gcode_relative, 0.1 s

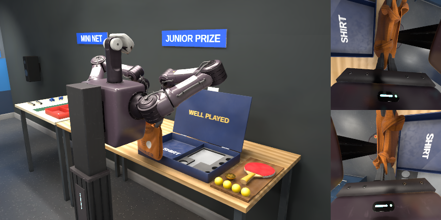R 288 -38 1033, -24 18 -95, 97 13 -22, 8. L 288 97 1032, -23 -18 -96, -97 -4 24, 9. Base. Camera -671 -1018 1500, 69 67 -27, 69 -72 -1

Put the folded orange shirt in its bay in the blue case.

T1 G91 G1 X5.2 Y0.1 Z-3.7 A0.0 B0.0 C0.0 S6.0
T2 G91 G1 X5.1 Y-0.2 Z-4.0 A0.2 B0.1 C-0.1 S5.1
